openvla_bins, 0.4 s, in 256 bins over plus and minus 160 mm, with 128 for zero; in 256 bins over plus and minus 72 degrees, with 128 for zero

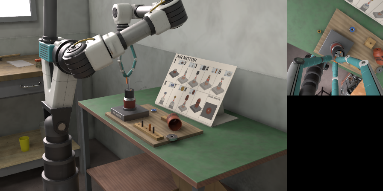R -83 -101 1649, 6 98 21, 54 14 -83, 8, tips 0 -17 199, 6 4 200, -6 4 200. Camera 1424, 0 -96 -30

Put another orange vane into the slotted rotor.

130 137 129 128 127 128 0 128 128 128 128 128 128 128 128 128
